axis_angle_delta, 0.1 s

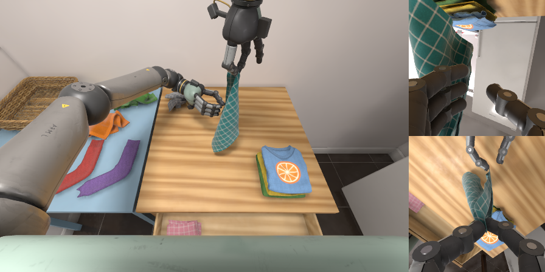R 521 -79 1186, 0 0 -100, 76 -65 0, 0, tips 0 0 140, 23 90 139, 0 15 148, -23 89 139. L 597 -54 986, -49 -85 -17, 87 -50 -1, 22, tips 0 20 145, 23 -19 147, 0 -19 147, -23 -19 146. Base. Head 0 54. Camera 129 0 1446, 58 0 -82, 0 -100 0

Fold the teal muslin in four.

right position: 0.0 0.0 0.0; thumb: 0.0 0.2 -0.1; index: 0.0 0.0 0.0; middle: 0.0 -0.5 -0.2; ring: 0.0 0.0 0.0
left position: 0.0 0.0 0.0; gripper: 2.2; thumb: 0.0 0.0 0.0; index: 0.0 0.1 0.0; middle: 0.0 -0.1 0.0; ring: 0.0 0.0 0.0
base: 0.0 0.0 0.0
head: 0.1 0.0
